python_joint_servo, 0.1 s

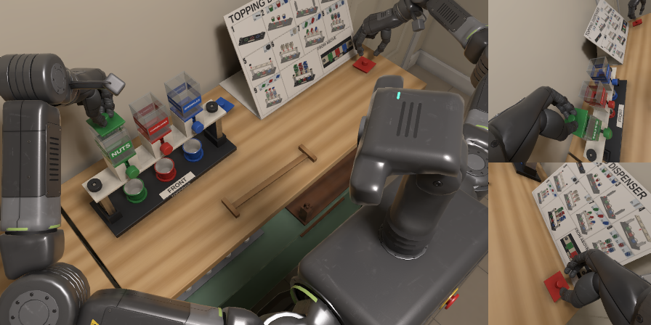R joints 97 75 -94 54 125 -70 -66, 495 -584 63, 0 0 -100, 78 62 0, 28, tips 15 25 124, 23 68 125, 6 68 125, -10 40 66, -21 39 60. L joints 112 44 -71 79 99 -85 -2, 553 205 310, 0 0 -100, -74 67 0, 9, tips 15 -34 124, 23 -57 126, 6 -58 125, -10 -43 56, -22 -42 51. Torso joints 231. Base. Camera -15 331 905, 43 -36 -83, -65 -76 -1
right.servo_j([1.699, 1.302, -1.644, 0.942, 2.183, -1.228, -1.144])
right.gripper.move(0.028)
right.move_thumb(0.015, 0.025, 0.124)
right.move_index(0.023, 0.068, 0.125)
right.move_middle(0.006, 0.068, 0.125)
right.move_ring(-0.010, 0.040, 0.066)
right.move_little(-0.021, 0.039, 0.060)
left.servo_j([1.956, 0.765, -1.235, 1.385, 1.730, -1.484, -0.038])
left.gripper.move(0.009)
left.move_thumb(0.015, -0.034, 0.124)
left.move_index(0.023, -0.057, 0.126)
left.move_middle(0.006, -0.058, 0.125)
left.move_ring(-0.010, -0.043, 0.056)
left.move_little(-0.022, -0.042, 0.051)
torso.move(0.231)
base.move(0.000, 0.000, 0.000)

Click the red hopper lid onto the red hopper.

right.servo_j([1.689, 1.298, -1.644, 0.935, 2.191, -1.224, -1.155])
right.move_thumb(0.015, 0.026, 0.125)
left.servo_j([1.958, 0.760, -1.237, 1.376, 1.733, -1.493, -0.045])
left.gripper.move(0.000)
left.move_thumb(0.019, -0.054, 0.117)
left.move_index(0.021, -0.044, 0.121)
left.move_middle(0.006, -0.049, 0.120)
